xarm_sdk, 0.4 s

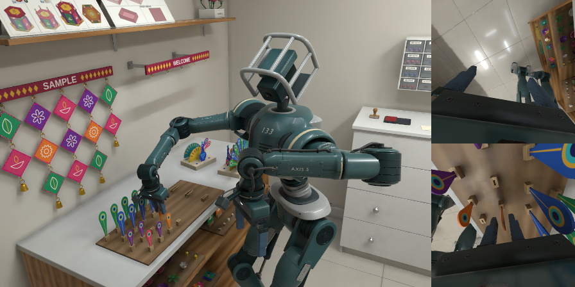R 485 -188 843, -20 -15 -97, 64 -77 -1, 24. L 362 408 1081, 0 0 -100, 0 -100 0, 110. Base. Camera 688 1059 1632, -32 -87 -37, -93 36 -3
right.set_servo_cartesian([484.6, -187.8, 842.8, -179.6, 14.5, 39.8])
right.set_gripper_position(189)
left.set_servo_cartesian([361.6, 408.4, 1080.8, 180.0, 0.0, 0.0])
left.set_gripper_position(850)
base.move(0.0, 0.0, 0.0)

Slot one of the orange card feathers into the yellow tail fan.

right.set_servo_cartesian([484.5, -187.8, 841.0, -179.6, 14.5, 39.8])
right.set_gripper_position(3)
